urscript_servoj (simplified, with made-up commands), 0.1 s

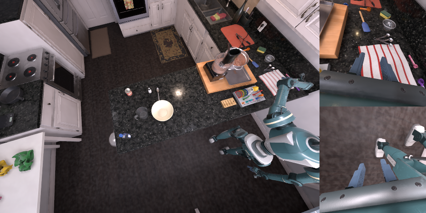R joints 2 27 -113 25 30 19 -113, 3 -334 478, -8 26 -96, -21 94 28, 40. L joints 107 43 -124 76 -128 80 105, 623 469 1113, 36 73 -58, 90 -44 0, 41. Torso joints 485. Base. Camera -878 470 2173, 11 31 -94, 89 -45 -4
right: servoj([0.0353, 0.4688, -1.9787, 0.4394, 0.5225, 0.3330, -1.9738])
right: rq_move(161)
left: servoj([1.8690, 0.7473, -2.1627, 1.3212, -2.2259, 1.3926, 1.8290])
left: rq_move(160)
set_torso([0.485])
set_base([0.000, 0.000, 0.0000])

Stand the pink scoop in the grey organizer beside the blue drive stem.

right: servoj([0.0342, 0.4693, -1.9758, 0.4402, 0.5235, 0.3323, -1.9775])
left: servoj([1.8701, 0.7490, -2.1630, 1.3241, -2.2270, 1.3933, 1.8301])
set_base([0.062, -0.011, -0.0002])
